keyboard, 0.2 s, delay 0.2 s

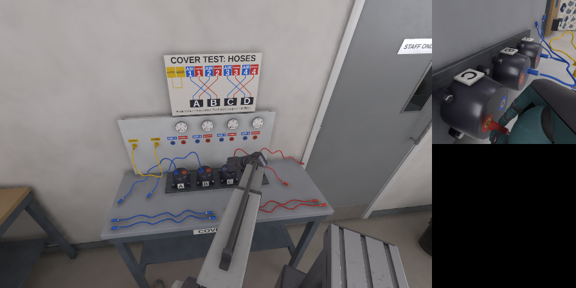R 98 739 833, 3 59 81, -97 21 -12, 0, tips 19 38 121, 16 63 122, 6 34 81, -8 30 76, -17 27 69. Base. Head -64 35. Camera 1696, 0 58 82, 100 0 0

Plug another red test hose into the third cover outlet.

> d1 r2 s6 z5 thumb -3 -10 2 index -1 6 1 middle 0 1 2 ring 0 0 2 little 0 2 1
